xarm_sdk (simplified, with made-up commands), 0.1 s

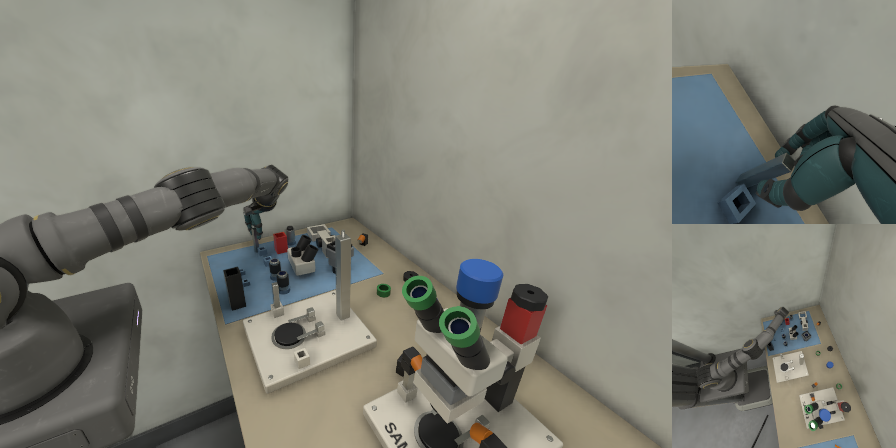R 466 408 844, 0 0 -100, -29 96 0, 14, tips 13 21 105, 13 58 105, 6 37 62. Base. Camera 304 -458 1284, 40 80 -44, 89 -45 -1
arm.set_servo_cartesian([466.2, 408.2, 843.8, -180.0, -0.1, -163.0])
arm.set_gripper_position(148)
arm.move_thumb(12.7, 20.8, 104.6)
arm.move_index(13.2, 57.8, 105.5)
arm.move_middle(5.6, 37.0, 61.8)
base.move(0.0, 0.0, 0.0)

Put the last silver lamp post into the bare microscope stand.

arm.set_servo_cartesian([466.2, 408.8, 841.6, -180.0, 0.0, -163.1])
arm.set_gripper_position(150)
arm.move_thumb(13.0, 20.7, 105.0)
arm.move_index(13.2, 57.8, 105.4)
arm.move_middle(5.5, 37.0, 61.9)
base.move(0.0, 0.1, 0.0)
